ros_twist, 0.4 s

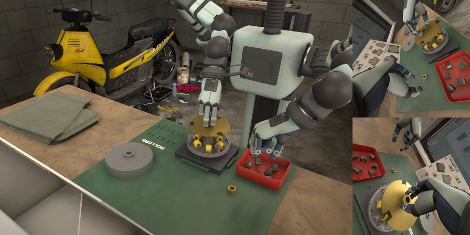R 507 6 124, 3 -3 -100, 94 34 2, 19, tips 13 22 104, 21 54 105, 5 55 106, -8 36 47. L 577 184 128, 0 0 -100, -43 91 0, 14, tips 13 -21 105, 13 -58 106, 6 -36 62, -9 -34 55. Base. Camera 1122 312 519, -72 -49 -49, -57 82 1

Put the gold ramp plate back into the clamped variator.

right_twist: {linear: {x: -0.002, y: 0.000, z: -0.023}, angular: {x: 0.00, y: 0.00, z: 0.00}}
right_gripper: {position: 0.004}
right_thumb: {thumb_x: 0.000, thumb_y: 0.000, thumb_z: 0.000}
right_index: {index_x: 0.000, index_y: -0.003, index_z: 0.001}
right_middle: {middle_x: 0.000, middle_y: 0.000, middle_z: 0.000}
right_ring: {ring_x: 0.000, ring_y: 0.000, ring_z: 0.000}
left_twist: {linear: {x: 0.000, y: 0.000, z: 0.000}, angular: {x: 0.00, y: 0.00, z: 0.00}}
left_gripper: {position: 0.014}
left_thumb: {thumb_x: 0.000, thumb_y: 0.000, thumb_z: 0.000}
left_index: {index_x: 0.000, index_y: 0.000, index_z: 0.000}
left_middle: {middle_x: 0.000, middle_y: 0.000, middle_z: 0.000}
left_ring: {ring_x: 0.000, ring_y: 0.000, ring_z: 0.000}
cmd_vel: {linear: {x: 0.000, y: 0.000}, angular: {z: 0.000}}
